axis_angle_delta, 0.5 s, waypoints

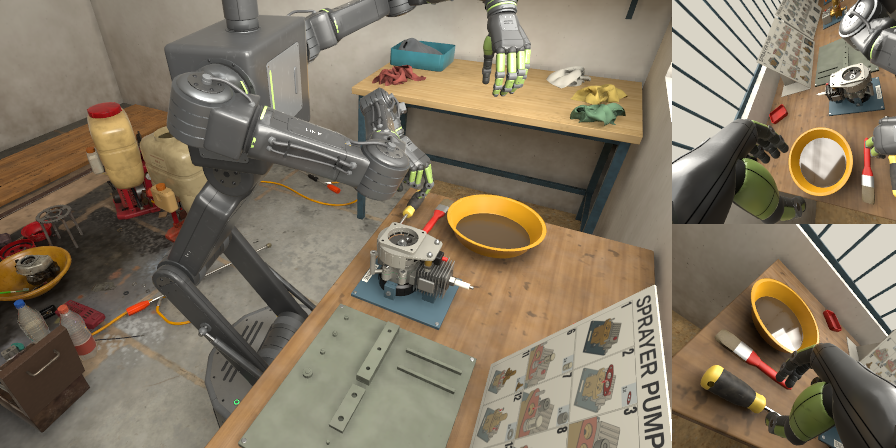R 358 125 902, -2 -10 -99, 96 -29 1, 39, tips 15 20 124, 24 73 125, 6 74 125, -10 40 66, -21 39 60. L 506 200 1153, -1 0 -100, -37 93 0, 58, tips 15 -10 125, 21 -84 126, 4 -84 126, -13 -84 121, -27 -86 109. Base. Camera 446 -794 1476, -24 77 -60, 96 28 -2

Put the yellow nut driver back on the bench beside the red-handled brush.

right position: 4.1 -9.1 4.5; rotation: 0.10 0.00 1.00 12.9; gripper: 9.0; thumb: 0.0 -2.5 0.0; index: 0.0 2.6 0.0; middle: 0.0 2.5 0.0; ring: 0.0 0.0 -0.1; little: 0.1 0.0 0.0
left position: 0.0 -0.1 0.0; gripper: 5.9; thumb: -0.1 0.1 0.0; index: 0.0 0.0 0.0; middle: 0.0 0.0 0.0; ring: 0.0 0.0 0.0; little: 0.0 0.0 0.0
base: 0.0 0.0 0.0
